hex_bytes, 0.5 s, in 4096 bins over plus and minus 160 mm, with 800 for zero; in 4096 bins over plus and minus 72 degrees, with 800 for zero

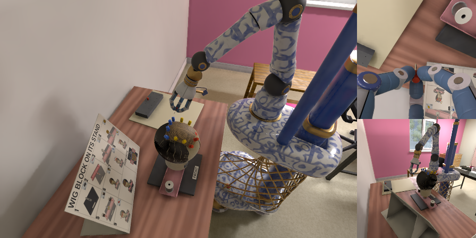R 7 607 668, -34 94 -2, -30 -13 -95, 5, tips 0 -11 145, 8 5 146, -10 5 146. Base. Camera 823, 2 71 70, 100 -2 0

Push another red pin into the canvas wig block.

B57AE63E87A87247FFEA4800800800800800800800800800800800800
